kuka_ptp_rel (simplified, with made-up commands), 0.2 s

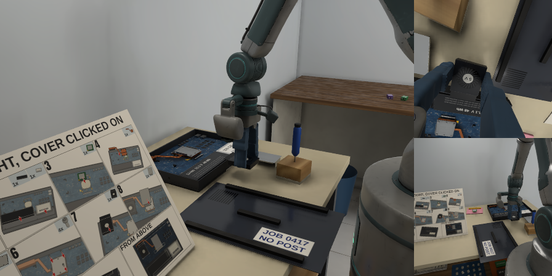R joints 2 30 123 8 28 -11, 476 -3 59, 0 6 -100, -3 100 6, 57. Torso joints 161. Base. Camera 54 812 471, 51 -79 -35, -84 -54 -1

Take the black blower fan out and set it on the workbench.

PTP_REL {A1 0.44, A2 1.92, A3 1.34, A4 0.86, A5 -3.17, A6 -1.41}
GRIP(51.8)
